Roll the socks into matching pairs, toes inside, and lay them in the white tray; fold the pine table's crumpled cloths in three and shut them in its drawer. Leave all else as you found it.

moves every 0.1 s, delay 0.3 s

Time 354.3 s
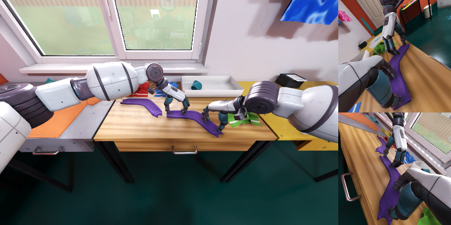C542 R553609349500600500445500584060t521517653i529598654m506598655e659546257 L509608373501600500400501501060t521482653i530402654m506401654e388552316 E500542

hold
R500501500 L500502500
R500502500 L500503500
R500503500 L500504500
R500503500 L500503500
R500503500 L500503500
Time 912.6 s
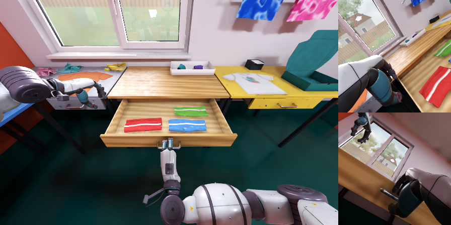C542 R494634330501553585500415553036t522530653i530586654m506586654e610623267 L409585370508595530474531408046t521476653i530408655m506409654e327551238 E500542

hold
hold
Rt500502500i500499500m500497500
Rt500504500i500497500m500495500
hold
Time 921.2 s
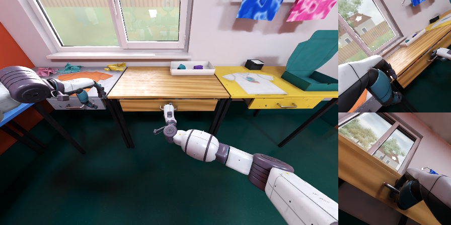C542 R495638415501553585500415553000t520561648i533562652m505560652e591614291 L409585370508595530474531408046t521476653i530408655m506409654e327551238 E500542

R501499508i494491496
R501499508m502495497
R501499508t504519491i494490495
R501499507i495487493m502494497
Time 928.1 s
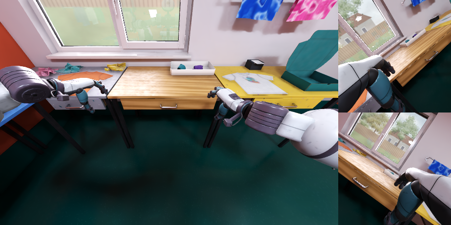C542 R555593365491584553486446583100t521498653i530618655m505618655e660560248 L409585370508595530474531408100t521503654i530382655m505382655e327551238 E500542

R494527514507502501500
R494528515507502501500
R493528516506502501500e488525509
R493527517506502500500e487524510
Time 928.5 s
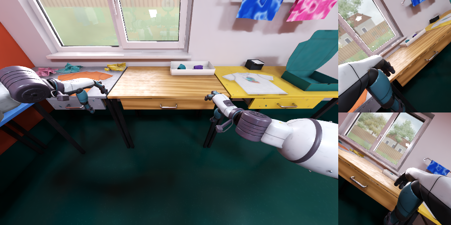C542 R553603370491579560489439579100t521498653i530618655m505618655e657569251 L409585370508595530474531408100t521503654i530382655m505382655e327551238 E500542

R493527517506502500500e486525510
R493528516505502501500e485526509
R492527517504502501500
R491528517504503500500
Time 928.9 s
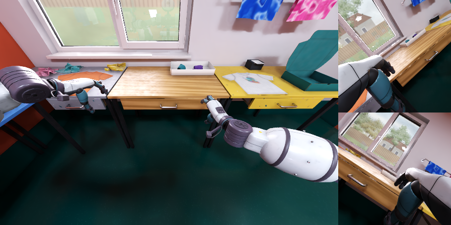C542 R550614378493574567492433573100t521498653i530618655m505618655e651580255 L409585370508595530474531408100t521503654i530382655m505382655e327551238 E500542

R490530518505503500500
R489531518505503500500e477529510
R489531518504503500500e477526511 L500500500
R489527519504503500500e477523511
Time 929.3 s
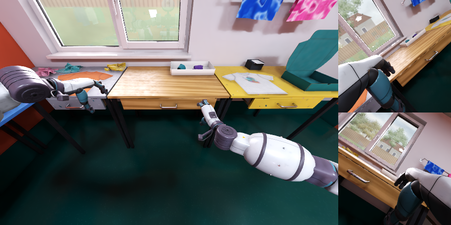C542 R546626385494570572495428569100t521498653i530618655m505618655e644591259 L409585370508595530474531408100t521503654i530382655m505382655e327551238 E500542

R490524520503502500500
R493517522502502500500
R496511523
R498505524
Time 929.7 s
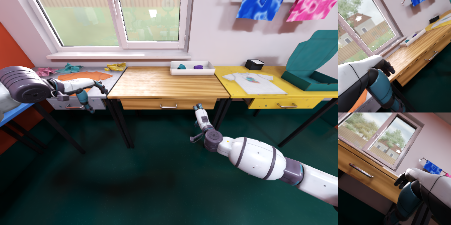C542 R542637394497566575497424565100t521498653i530618655m505618655e634602263 L409585370508595530474531408100t521503654i530382655m505382655e327551238 E500542

R500501523e490501513
R501500519e493498512
R500500515e495499509
R500499509e496500505
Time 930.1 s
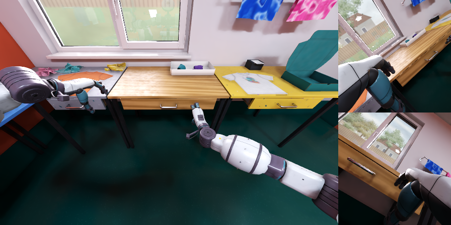C542 R541640404498565576498424565100t521498653i530618655m505618655e628605268 L409585370508595530474531408100t521503654i530382655m505382655e327551238 E500542

Re499500501
hold
R500501499
hold
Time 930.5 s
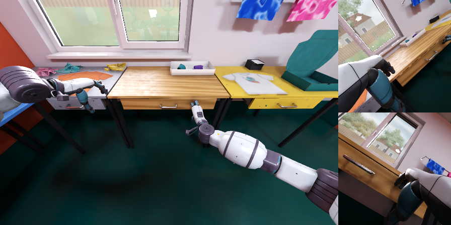C542 R541640408498565576498424565100t521498653i530618655m505618655e627604271 L409585370508595530474531408100t521503654i530382655m505382655e327551238 E500542

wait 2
R500500501
R500500502
R500500503
R500500503
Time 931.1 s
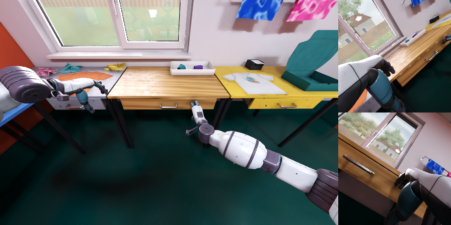C542 R541640408498565576498424565100t521498653i530618655m505618655e627604271 L409585370508595530474531408100t521503654i530382655m505382655e327551238 E500542

R500500502
R500500502
R500500502
R500500503
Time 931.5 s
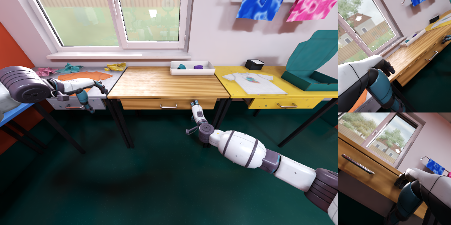C542 R541640409498565576498424565100t521498653i530618655m505618655e626605271 L409585370508595530474531408100t521503654i530382655m505382655e327551238 E500542

hold
R500500502
R500500502
R500500503
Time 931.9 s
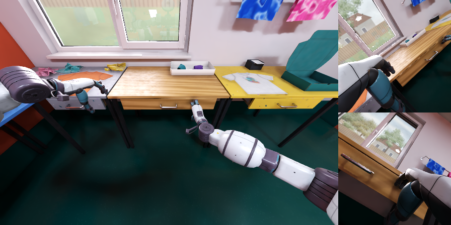C542 R541640410498565576498424565100t521498653i530618655m505618655e626605272 L409585370508595530474531408100t521503654i530382655m505382655e327551238 E500542

R500500503
R500501504500500500500
R500501504
R500501505i500503500
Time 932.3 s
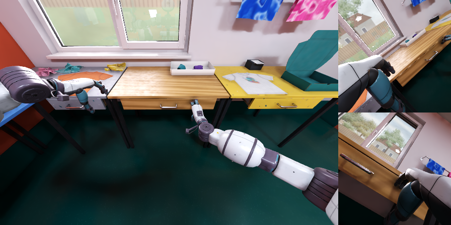C542 R541640411498565576498424565099t521498653i530616655m505618655e626605272 L409585370508595530474531408100t521503654i530382655m505382655e327551238 E500542

R500501505m501501500
R500501505i500504500m501502500
R500501500500500500500i501506499
R500502500499500500500
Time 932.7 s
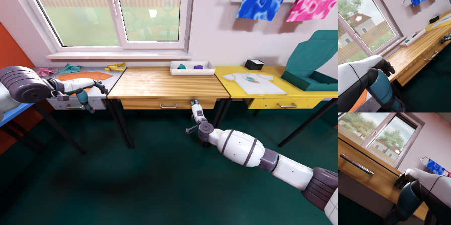C542 R541640411498564577498423564098t521498653i529615655m505617655e625605272 L409585370508595530474531408100t521503654i530382655m505382655e327551238 E500542

R500501501i501506499
Rm499500500
Ri500504499
hold
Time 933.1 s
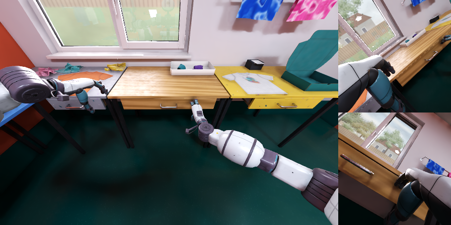C542 R541640411497564577498423564100t521498653i530618655m506619655e625606272 L409585370508595530474531408100t521503654i530382655m505382655e327551238 E500542

R500501500i501505499
R500500494i501505499m500499500
R500499486499501500500
R501496477i500499500
R502493471499501500500i499496501e515494487
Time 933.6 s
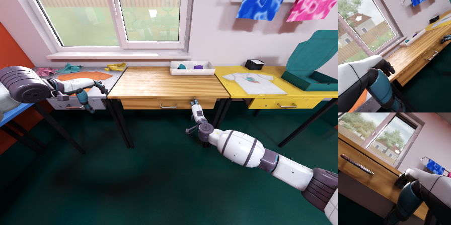C542 R541640410497564577498423564102t521498653i530621654m505619655e626605271 L409585370508595530474531408100t521503654i530382655m505382655e327551238 E500542

R504489469499500499500e519489486
R505485469498499499500e521486486
R508480470497498500500i500499500e524482485
R511475472496497500500e526476485
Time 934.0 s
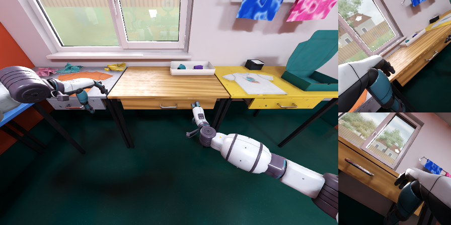C542 R541637399498565576498424565100t521498653i530619655m505618655e631604266 L409585370508595530474531408100t521503654i530382655m505382655e327551238 E500542

R513471474495497500500e528471486
R513470475495496500500e527468486
R513470476494496499500e526467486
R512469477494497499500e524467486
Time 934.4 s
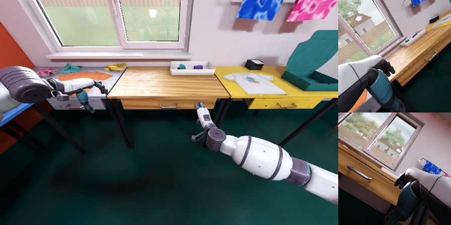C542 R546627387496569572496428569100t521498653i530618655m505618655e642594260 L409585370508595530474531408100t521503654i530382655m505382655e327551238 E500542

R512470477494497500500e521467486
R512470478494497500500e520466486
R512470479493497499500e519466486
R511469480493497499500e517467486
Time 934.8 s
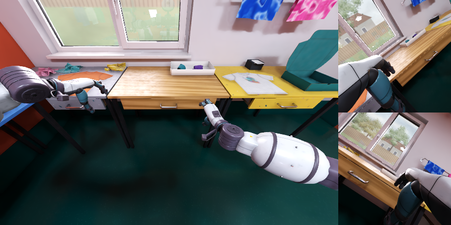C542 R551615376493575566492433574100t521498653i530618655m505618655e652581253 L409585370508595530474531408100t521503654i530382655m505382655e327551238 E500542

R510470482494497499500e514468487
R509474485494498499500
R508480489495499499500
R505487493496499500500
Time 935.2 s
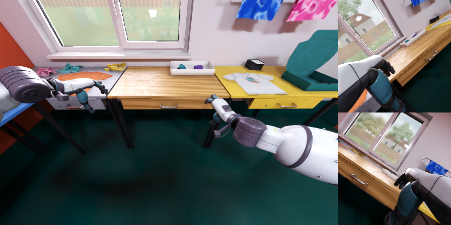C542 R555603367492580559488440579100t521498653i530618655m505618655e659567247 L409585370508595530474531408100t521503654i530382655m505382655e327551238 E500542

R503494497
hold
hold
hold
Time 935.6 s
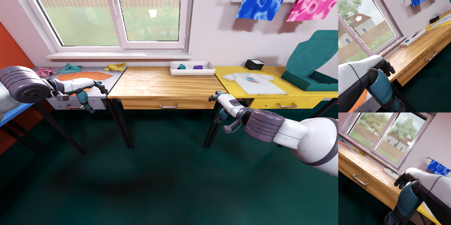C542 R558597364491584554487445582100t521498653i530618655m505618655e661561245 L409585370508595530474531408100t521503654i530382655m505382655e327551238 E500542

hold
hold
hold
hold
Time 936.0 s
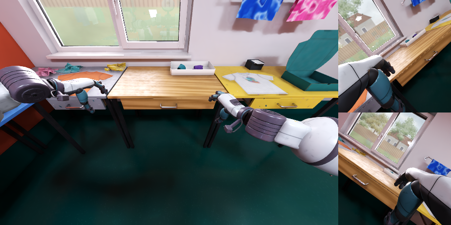C542 R558597364491584554487445582100t521498653i530618655m505618655e661561244 L409585370508595530474531408100t521503654i530382655m505382655e327551238 E500542

hold
hold
hold
hold
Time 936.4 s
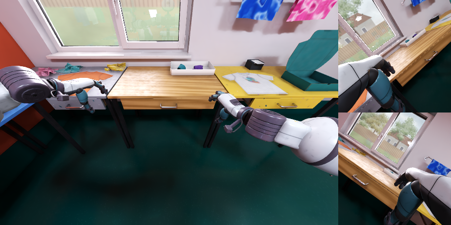C542 R558597364491584554487445582100t521498653i530618655m505618655e661561244 L409585370508595530474531408100t521503654i530382655m505382655e327551238 E500542

done
